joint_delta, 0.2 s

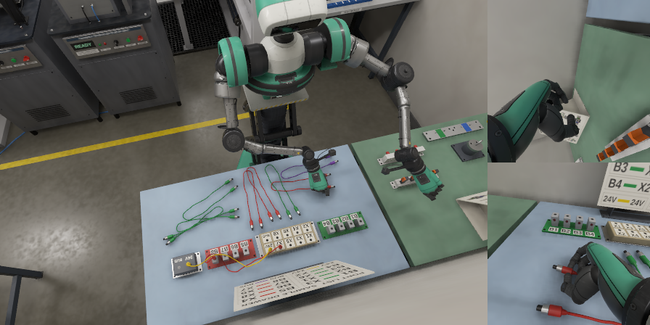R joints 44 13 -85 86 2 -57 114, 448 131 862, 11 49 -86, 98 -21 0, 3, tips 18 34 106, 18 58 108, 6 45 63, -10 42 56, -22 41 51. L joints 60 58 -75 78 16 -57 26, 595 495 984, 6 74 -67, -100 9 0, 14, tips 17 -26 106, 18 -67 107, 6 -43 74, -10 -40 66, -21 -39 60. Torso joints 381. Base. Camera 823 -335 2021, -46 9 -88, 24 97 -3

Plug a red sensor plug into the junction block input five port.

R514510510537522471485497t500504498i501493496m500500500r500501499l501499500 L500500500500500500500501t500500500i500499500m500500501r500500500l500500500 B500500500
